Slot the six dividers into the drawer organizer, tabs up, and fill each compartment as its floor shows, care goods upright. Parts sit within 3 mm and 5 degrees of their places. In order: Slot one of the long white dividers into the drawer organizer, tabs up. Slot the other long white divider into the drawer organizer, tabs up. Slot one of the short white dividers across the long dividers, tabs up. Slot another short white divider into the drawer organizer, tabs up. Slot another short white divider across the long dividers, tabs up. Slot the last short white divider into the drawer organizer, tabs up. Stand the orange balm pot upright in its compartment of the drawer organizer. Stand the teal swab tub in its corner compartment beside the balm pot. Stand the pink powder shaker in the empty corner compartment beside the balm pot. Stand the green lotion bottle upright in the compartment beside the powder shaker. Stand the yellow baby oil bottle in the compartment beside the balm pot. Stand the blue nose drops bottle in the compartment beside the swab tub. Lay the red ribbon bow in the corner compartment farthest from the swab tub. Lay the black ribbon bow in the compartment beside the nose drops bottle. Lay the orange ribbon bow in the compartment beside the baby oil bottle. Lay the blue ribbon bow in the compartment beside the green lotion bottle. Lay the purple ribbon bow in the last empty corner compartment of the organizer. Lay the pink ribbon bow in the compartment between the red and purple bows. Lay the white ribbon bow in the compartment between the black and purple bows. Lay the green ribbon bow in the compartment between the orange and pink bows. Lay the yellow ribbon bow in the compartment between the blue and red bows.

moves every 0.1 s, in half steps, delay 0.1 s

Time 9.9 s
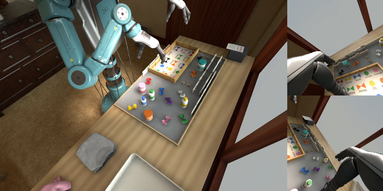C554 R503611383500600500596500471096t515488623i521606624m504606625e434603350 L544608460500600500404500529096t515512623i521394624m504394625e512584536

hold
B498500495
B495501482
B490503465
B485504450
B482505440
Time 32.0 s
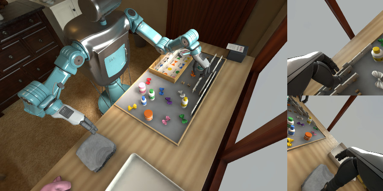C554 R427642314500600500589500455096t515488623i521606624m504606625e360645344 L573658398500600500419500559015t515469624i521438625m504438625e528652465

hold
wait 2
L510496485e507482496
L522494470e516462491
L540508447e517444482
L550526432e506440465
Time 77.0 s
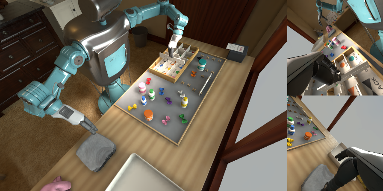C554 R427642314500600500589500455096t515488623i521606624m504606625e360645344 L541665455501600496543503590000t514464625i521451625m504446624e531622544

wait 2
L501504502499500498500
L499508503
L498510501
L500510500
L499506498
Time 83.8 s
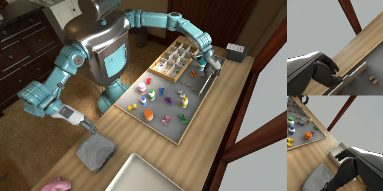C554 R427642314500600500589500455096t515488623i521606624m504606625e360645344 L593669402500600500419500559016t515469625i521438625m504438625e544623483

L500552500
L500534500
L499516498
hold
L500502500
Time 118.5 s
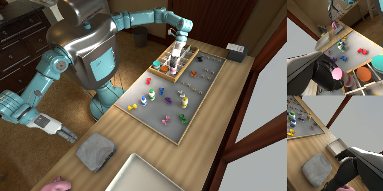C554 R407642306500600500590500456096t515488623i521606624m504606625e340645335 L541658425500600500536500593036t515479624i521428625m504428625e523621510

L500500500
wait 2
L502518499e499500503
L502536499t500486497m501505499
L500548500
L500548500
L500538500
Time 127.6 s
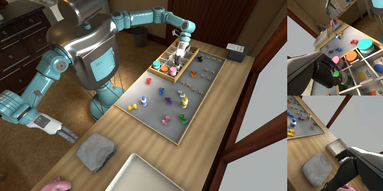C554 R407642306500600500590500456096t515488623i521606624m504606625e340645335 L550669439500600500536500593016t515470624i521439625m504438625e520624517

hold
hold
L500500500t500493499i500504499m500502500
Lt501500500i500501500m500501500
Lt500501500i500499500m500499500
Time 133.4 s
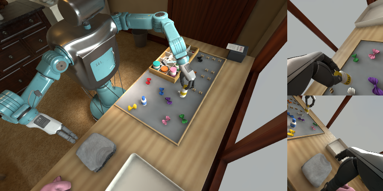C554 R407642306500600500590500456096t515488623i521606624m504606625e340645335 L548653380500600500437501578012t516467624i522440625m504440625e522609472

L480476612e518488615
L480478612e508490613
L481480614
L483480613
L482484611
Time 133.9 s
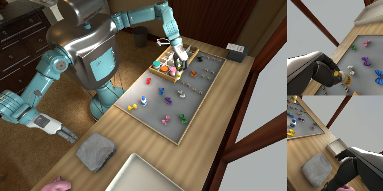C554 R407642306500600500590500456096t515488623i521606624m504606625e340645335 L543648409500600499437501578011t515467624i522440625m504440625e524607502

L480486612
L480492612
L483502613
L484520606
L484540594
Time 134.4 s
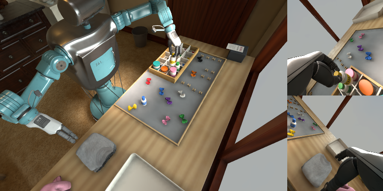C554 R407642306500600500590500456096t515488623i521606624m504606625e340645335 L539647438500600499437501578011t515467624i522440625m504440625e515611529

L489550569
L495548537
L498534513
hold
L500504500
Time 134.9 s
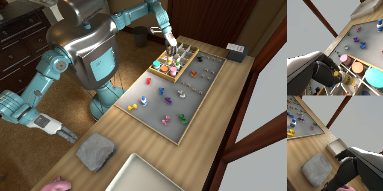C554 R407642306500600500590500456096t515488623i521606624m504606625e340645335 L537657448500600500437500578011t515467624i522440625m504440625e508615539

hold
hold
hold
L501518502
L502536504
L502548504
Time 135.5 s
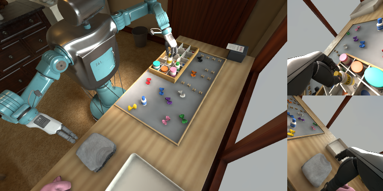C554 R407642306500600500590500456096t515488623i521606624m504606625e340645335 L537661448500600500437500578011t515467624i522440625m504440625e508616539

L501548502
L498540501
L500526500
L500512500
hold
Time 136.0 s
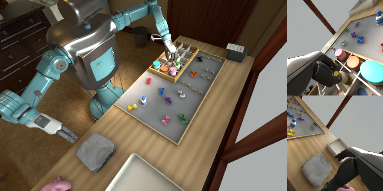C554 R407642306500600500590500456096t515488623i521606624m504606625e340645335 L537669448500600500437500578011t515467624i522440625m504440625e508618539

hold
L500502500t502490497i499506498m500504498
Lt501497499i500502499m500501499
Lt500501500i500499500m500499500
L500498500t499501500i500499500m500498500
Lt499502500i500498500m500498500
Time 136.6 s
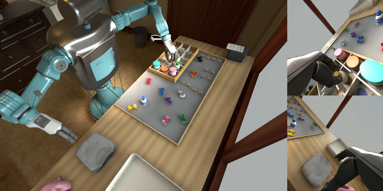C554 R407642306500600500590500456096t515488623i521606624m504606625e340645335 L537670448500600500437500578015t516469624i522439625m504439625e508618539

L500498500t500502500i500498500m500497500
L500484500t500504500i500496500m500495500
L497466495500502500500
L480460467500516500500e516484483
L462464436500532500500
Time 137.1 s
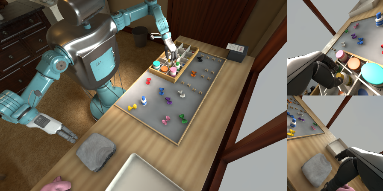C554 R407642306500600500590500456096t515488623i521606624m504606625e340645335 L536664446500600500441500580024t515473624i522434625m504434625e509616538

L447474413500542500500i499499500
L439486401500548500500
L433492395500552500500
L433494395500552500500e541488406
L435494394498552501500e534486398
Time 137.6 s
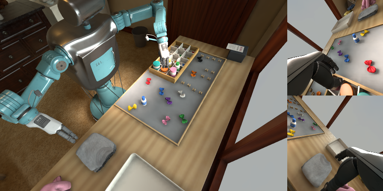C554 R407642306500600500590500456096t515488623i521606624m504606625e340645335 L520660420500600501480499598024t515473624i521434625m504434625e521613516

L436496396498552501500e527492393
L436498396500552500500e520498388
L435496394500552500500e511500383
L435498394498550501500
L436500396498550501500
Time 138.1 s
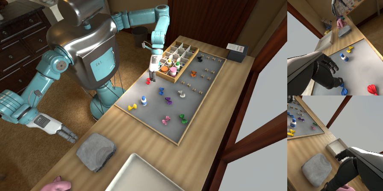C554 R407642306500600500590500456096t515488623i521606624m504606625e340645335 L503659393500600501527499596024t515473624i521434625m504433625e525612486

L439504401498548501500
L443506410497544499500
L458512434499534498500
L474514459499522498500e480508449
L489510483
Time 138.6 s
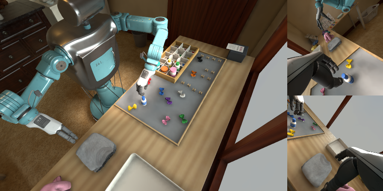C554 R407642306500600500590500456096t515488623i521606624m504606625e340645335 L490661373500600501558499581024t515473624i521433625m504433625e519617461

L497504495
hold
hold
hold
hold
L500516500
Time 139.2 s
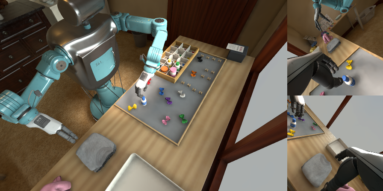C554 R407642306500600500590500456096t515488623i521606624m504606625e340645335 L490662372500600500559500581024t515473624i521433625m504433625e519617460

L499532498
L499544498
L499546498
L499540498
L500530500
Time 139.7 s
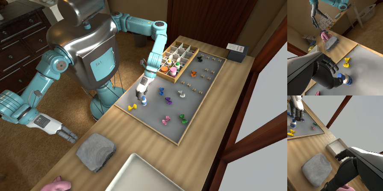C554 R407642306500600500590500456096t515488623i521606624m504606625e340645335 L490672372500600500558500581024t515473624i521433625m504433625e518623460

L500514500
hold
L500500500
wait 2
Lt500495500i500505500m500505500
hold
Lt500495500i500505500m500505500
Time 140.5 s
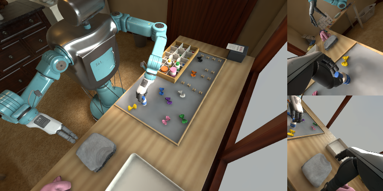C554 R407642306500600500590500456096t515488623i521606624m504606625e340645335 L490674372500600500559500581018t515470624i521437625m504437625e518624460

Lt500495500i500505500m500505500
Lt500495500i500505500m500505500
Lt499500500i501500500m500505500
Lt500497499i500502499m500501499
Lt500492497i500505498m500501498
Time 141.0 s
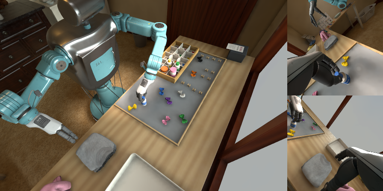C554 R407642306500600500590500456096t515488623i521606624m504606625e340645335 L490674372500600500558500581012t515468625i521440626m504442626e518624460

Lt501488497i499507498m500502499
Lm501503499
L500490500i499507498
L500472500
L507454517t501490497i500508498m500504498e509470518
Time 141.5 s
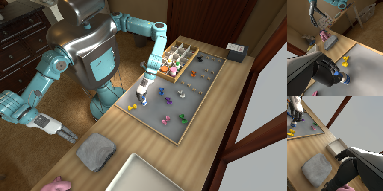C554 R407642306500600500590500456096t515488623i521606624m504606625e340645335 L490671372500600500559500581010t515466625i521440626m504441626e518622460

L517444550e521466548
L530448579e529472580
L537458596t502489496i499508497e527482594
L542466605t502487496i499509497m500504498e522488601
L542470609e514492608
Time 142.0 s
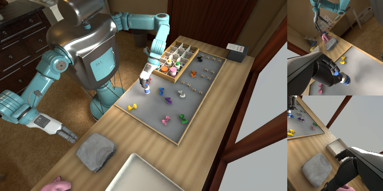C554 R407642306500600500590500456096t515488623i521606624m504606625e340645335 L497659391501600500558500581010t515466624i521441626m504442625e524616480

L542472609t502486496e506494605
L544474608e498496607
L544474608e491496602
L542474609e483496604
L542476609e476496599
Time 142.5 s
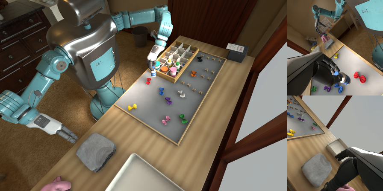C554 R407642306500600500590500456096t515488623i521606624m504606625e340645335 L508652420501600499558500581010t515466624i521441626m504442625e523615508

L545478610e470498593
L545484610e464500589
L545494610
L543512606
L537536596
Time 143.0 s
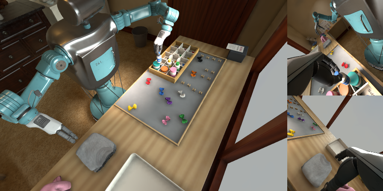C554 R407642306500600500590500456096t515488623i521606624m504606625e340645335 L520650448501600499558500581010t515466624i521441626m504442625e513616532

L528548569
L515548537
L506536515
L502518504
hold
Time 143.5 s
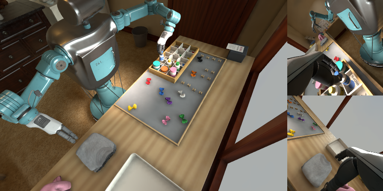C554 R407642306500600500590500456096t515488623i521606624m504606625e340645335 L523660458500600500559500581010t515466624i521441626m504442625e508618539

hold
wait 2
L496518502
L495536503
L495546503
L498548501
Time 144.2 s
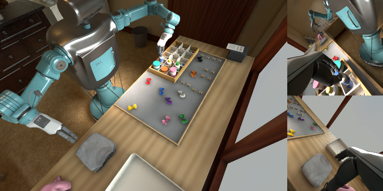C554 R407642306500600500590500456096t515488623i521606624m504606625e340645335 L523664459500600500558500581010t515466624i521441626m504442625e508619539

L500540500
L500528500
L500514500
Li499510496
hold
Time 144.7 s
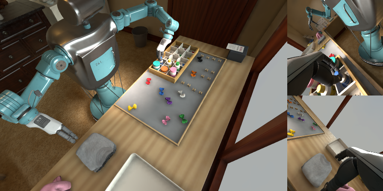C554 R407642306500600500590500456096t515488623i521606624m504606625e340645335 L523672459500600500558500581010t515466624i521441626m504442625e508620539

hold
Lt501493498i500505498m500502499
L500502500t500499500i500500501m500500501
Lt500501500i500499500m500499500
L500500500t500502500i500499500m500498500
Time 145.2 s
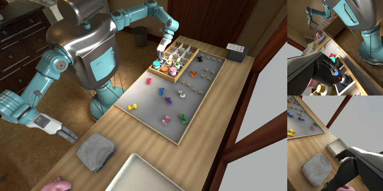C554 R407642306500600500590500456096t515488623i521606624m504606625e340645335 L523672459500600500558500581012t515467625i521439626m504441626e508620539

Lt500502500i500498500m500497500
Lt500502500i500497500m500497500
L500490500t500504500i500496500m500496500
L500478500t500503500
L500462500
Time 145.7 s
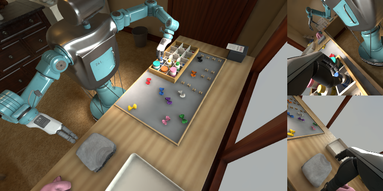C554 R407642306500600500590500456096t515488623i521606624m504606625e340645335 L523670459500600500559500581021t515471625i521435626m504436625e508620539

L500452500
L500456500
L500468500
L500484500
hold
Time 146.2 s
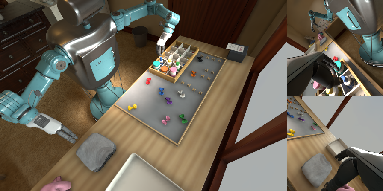C554 R407642306500600500590500456096t515488623i521606624m504606625e340645335 L523661459500600500558500581022t515472625i521435626m504435625e508618539

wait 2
Li500498500
Lt500509502i499488502m501507494
Lt500524502i497474502m502519477
Lt500533499i495469499m502520461
Lt501531496i496473495m502511463
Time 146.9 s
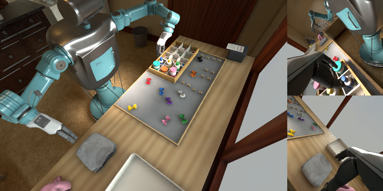C554 R407642306500600500590500456096t515488623i521606624m504606625e340645335 L523661459500600500559500581046t514493627i518410628m505454602e508618539

Li497484496m501504475
hold
Lm500500494
hold
Lm500499498
